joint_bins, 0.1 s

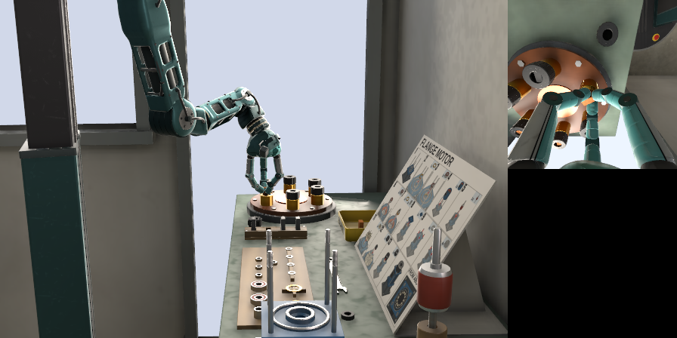R joints -40 10 90 -40 -93 -100, 402 181 77, 0 0 -100, -72 70 0, 5, tips 0 -12 151, 7 4 150, -10 6 151. Torso joints 777. Camera -9 -1375 505, 23 95 -23, 97 -24 -2

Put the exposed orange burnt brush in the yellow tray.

128 128 135 128 122 123 1 128 126 130 131 129 131 125 129 130 128
